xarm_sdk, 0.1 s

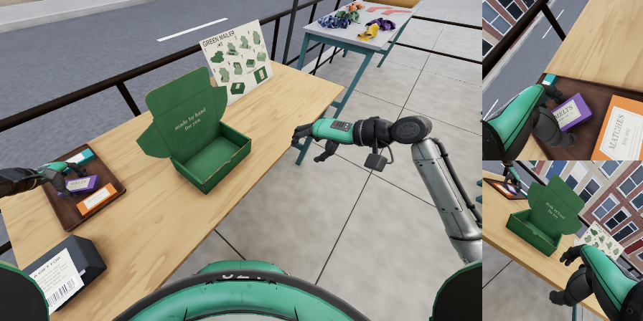R 434 -192 169, 17 20 -97, 61 75 26, 63, tips 15 8 124, 24 86 125, 6 86 126, -10 41 66, -22 39 59. L 402 569 26, 0 0 -100, -97 -23 0, 75, tips 15 -2 124, 23 -92 125, 6 -92 125, -10 -40 66, -21 -39 59. Base. Head 0 49. Camera 113 0 551, 60 0 -80, 0 -100 0
right.set_servo_cartesian([434.5, -192.3, 169.1, 164.9, 0.5, 141.1])
right.set_gripper_position(560)
right.move_thumb(15.1, 7.7, 124.3)
right.move_index(23.6, 85.9, 125.2)
right.move_middle(5.8, 86.0, 125.6)
right.move_ring(-9.8, 40.6, 65.8)
right.move_little(-21.6, 39.1, 59.4)
left.set_servo_cartesian([401.9, 568.9, 26.1, -179.9, -0.2, -76.7])
left.set_gripper_position(666)
left.move_thumb(14.9, -1.6, 124.2)
left.move_index(23.3, -91.7, 125.1)
left.move_middle(6.3, -92.0, 125.3)
left.move_ring(-9.9, -40.3, 65.9)
left.move_little(-21.4, -39.3, 59.4)
base.move(0.0, 0.0, 0.0)
head.move(-0.1, 48.6)

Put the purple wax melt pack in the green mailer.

right.set_servo_cartesian([434.5, -192.5, 169.0, 164.9, 0.5, 141.1])
right.move_thumb(14.8, 8.1, 124.4)
right.move_index(23.7, 85.1, 125.6)
right.move_middle(5.8, 85.3, 125.6)
right.move_little(-21.4, 39.1, 59.5)
left.set_servo_cartesian([403.3, 567.9, 22.6, -179.8, -0.2, -76.7])
left.move_thumb(15.2, -1.7, 124.2)
left.move_middle(6.3, -91.6, 125.3)
left.move_ring(-9.9, -40.3, 65.8)
left.move_little(-21.3, -38.9, 58.7)
base.move(0.0, 0.1, 0.0)
